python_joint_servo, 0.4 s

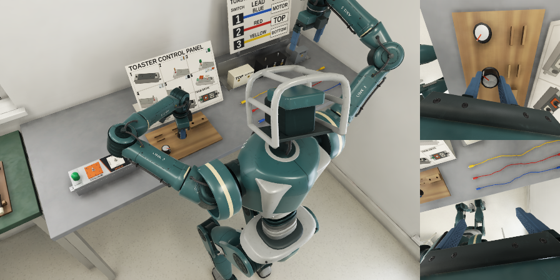R joints -5 138 36 82 -41 115 -158, 336 -344 431, 0 0 -100, 0 -100 0, 110. L joints 107 36 -108 105 -79 78 -38, 442 133 72, 1 -1 -100, 97 -24 1, 36. Torso joints 327. Base. Camera -277 458 1016, 52 -34 -78, -51 -86 4
right.servo_j([-0.080, 2.402, 0.626, 1.429, -0.714, 2.015, -2.763])
right.gripper.move(0.110)
left.servo_j([1.876, 0.628, -1.892, 1.840, -1.375, 1.367, -0.664])
left.gripper.move(0.036)
torso.move(0.327)
base.move(0.000, 0.000, 0.000)

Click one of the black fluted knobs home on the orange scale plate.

right.servo_j([-0.081, 2.402, 0.627, 1.428, -0.714, 2.015, -2.763])
left.servo_j([2.002, 0.824, -1.909, 1.854, -1.301, 1.474, -0.662])
left.gripper.move(0.001)
